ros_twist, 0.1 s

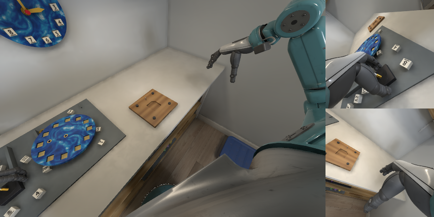R 405 -425 233, 0 0 -100, 100 7 0, 96, tips 15 -12 123, 21 106 124, 4 106 125. L 417 429 25, 0 0 -100, -47 88 0, 68, tips 15 -5 124, 21 -88 126, 4 -88 125. Base. Head -27 51. Camera 163 -35 487, 56 -29 -78, -46 -89 0

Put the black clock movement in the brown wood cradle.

right_twist: {linear: {x: 0.000, y: 0.000, z: 0.000}, angular: {x: 0.00, y: 0.00, z: 0.00}}
right_gripper: {position: 0.096}
right_thumb: {thumb_x: 0.000, thumb_y: 0.000, thumb_z: 0.000}
right_index: {index_x: 0.000, index_y: 0.000, index_z: 0.000}
right_middle: {middle_x: 0.000, middle_y: 0.000, middle_z: 0.000}
left_twist: {linear: {x: 0.000, y: -0.001, z: -0.012}, angular: {x: 0.00, y: 0.00, z: 0.00}}
left_gripper: {position: 0.059}
left_thumb: {thumb_x: 0.000, thumb_y: 0.000, thumb_z: 0.000}
left_index: {index_x: 0.000, index_y: 0.000, index_z: 0.000}
left_middle: {middle_x: 0.000, middle_y: 0.000, middle_z: 0.000}
cmd_vel: {linear: {x: 0.000, y: 0.000}, angular: {z: 0.00}}
head: {pan: 0.00, tilt: 0.00}
